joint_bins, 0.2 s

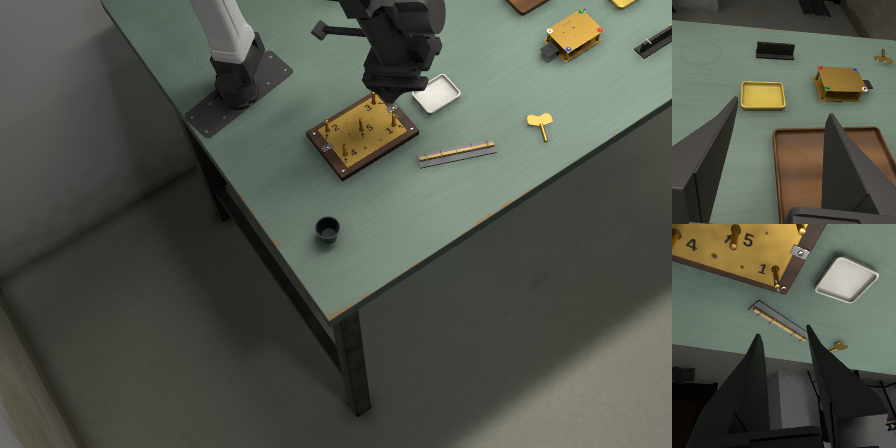R joints 30 -8 113 55 90 3, 300 -161 119, 30 17 -94, -45 89 2, 38. L joints -63 -37 168 29 21 110, 275 341 114, 89 -30 -34, -33 -94 -3, 75. Camera 926 -737 1352, -37 26 -89, 67 74 -7

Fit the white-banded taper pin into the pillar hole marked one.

130 123 125 134 129 129 128 128 128 128 128 128 128 255
